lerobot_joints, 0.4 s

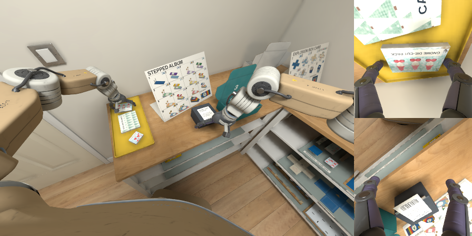R joints 86 15 -91 82 -72 -4 66, 445 -80 91, 10 24 -97, -2 97 24, 126, tips 0 -75 146, 0 74 147. L joints 84 37 -113 50 -48 -4 43, 570 475 23, 37 17 -91, -41 91 1, 120, tips 0 68 146, 0 -68 147. Torso joints 509. Base. Head 12 50. Camera 98 17 573, 62 13 -77, 21 -98 0
{"right_j1.pos": 86.5, "right_j2.pos": 15.0, "right_j3.pos": -90.5, "right_j4.pos": 82.3, "right_j5.pos": -72.4, "right_j6.pos": -4.2, "right_j7.pos": 65.5, "right_grip.pos": 100, "right_thumb_x.pos": 0.0, "right_thumb_y.pos": -74.5, "right_thumb_z.pos": 145.9, "right_index_x.pos": 0.0, "right_index_y.pos": 74.4, "right_index_z.pos": 146.8, "left_j1.pos": 84.2, "left_j2.pos": 37.1, "left_j3.pos": -112.6, "left_j4.pos": 50.3, "left_j5.pos": -47.7, "left_j6.pos": -4.2, "left_j7.pos": 42.5, "left_grip.pos": 95, "left_thumb_x.pos": 0.0, "left_thumb_y.pos": 68.1, "left_thumb_z.pos": 146.3, "left_index_x.pos": 0.0, "left_index_y.pos": -68.0, "left_index_z.pos": 146.6, "t1.pos": 508.5, "forward.pos": 0.0, "left.pos": 0.0, "turn_left.pos": 0.0, "pan.pos": 11.9, "tilt.pos": 50.1}

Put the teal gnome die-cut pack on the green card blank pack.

{"right_j1.pos": 86.5, "right_j2.pos": 15.1, "right_j3.pos": -90.5, "right_j4.pos": 82.4, "right_j5.pos": -72.4, "right_j6.pos": -4.2, "right_j7.pos": 65.5, "right_grip.pos": 100, "right_thumb_x.pos": 0.0, "right_thumb_y.pos": -74.7, "right_thumb_z.pos": 145.8, "right_index_x.pos": 0.0, "right_index_y.pos": 74.3, "right_index_z.pos": 146.8, "left_j1.pos": 83.7, "left_j2.pos": 38.2, "left_j3.pos": -112.6, "left_j4.pos": 50.4, "left_j5.pos": -46.8, "left_j6.pos": -3.8, "left_j7.pos": 41.7, "left_grip.pos": 94, "left_thumb_x.pos": 0.0, "left_thumb_y.pos": 66.7, "left_thumb_z.pos": 146.1, "left_index_x.pos": 0.0, "left_index_y.pos": -65.7, "left_index_z.pos": 146.5, "t1.pos": 508.6, "forward.pos": -0.1, "left.pos": 0.1, "turn_left.pos": 0.0, "pan.pos": 11.9, "tilt.pos": 50.1}
